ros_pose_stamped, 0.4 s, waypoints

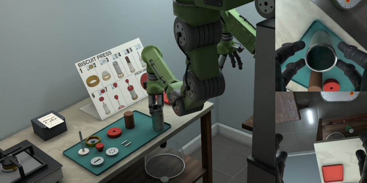R 324 -216 220, 0 0 -100, 0 100 0, 126, tips 18 -74 147, 18 74 147, -18 74 147, -18 -74 147. L 459 81 106, 0 0 -100, -70 71 0, 55, tips 18 35 146, 18 -35 146, -18 -36 146, -18 35 146. Base. Camera -708 996 947, 73 -51 -45, -61 -78 -10
right_pose: {position: {x: 0.3241, y: -0.2158, z: 0.2199}, orientation: {x: 0.000, y: -1.000, z: 0.000, w: 0.001}}
right_gripper: {position: 0.1261}
right_thumb: {thumb_x: 0.0184, thumb_y: -0.0738, thumb_z: 0.1467}
right_index: {index_x: 0.0184, index_y: 0.0737, index_z: 0.1467}
right_middle: {middle_x: -0.0184, middle_y: 0.0737, middle_z: 0.1467}
right_ring: {ring_x: -0.0184, ring_y: -0.0736, ring_z: 0.1467}
left_pose: {position: {x: 0.4589, y: 0.0808, z: 0.1059}, orientation: {x: 0.378, y: -0.926, z: -0.002, w: 0.001}}
left_gripper: {position: 0.0547}
left_thumb: {thumb_x: 0.0184, thumb_y: 0.0354, thumb_z: 0.1463}
left_index: {index_x: 0.0184, index_y: -0.0353, index_z: 0.1463}
left_middle: {middle_x: -0.0184, middle_y: -0.0359, middle_z: 0.1463}
left_ring: {ring_x: -0.0184, ring_y: 0.0352, ring_z: 0.1465}
base: {forward: 0.0000, left: 0.0000, turn_left: 0.000}

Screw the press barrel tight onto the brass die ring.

right_pose: {position: {x: 0.3238, y: -0.2161, z: 0.2197}, orientation: {x: 0.000, y: -1.000, z: 0.000, w: 0.001}}
left_pose: {position: {x: 0.4584, y: 0.0811, z: 0.0975}, orientation: {x: 0.378, y: -0.926, z: 0.000, w: 0.000}}
left_gripper: {position: 0.0313}
left_thumb: {thumb_x: 0.0184, thumb_y: 0.0259, thumb_z: 0.1454}
left_index: {index_x: 0.0184, index_y: -0.0246, index_z: 0.1455}
left_middle: {middle_x: -0.0184, middle_y: -0.0250, middle_z: 0.1454}
left_ring: {ring_x: -0.0184, ring_y: 0.0234, ring_z: 0.1456}
base: {forward: -0.0001, left: 0.0001, turn_left: 0.000}
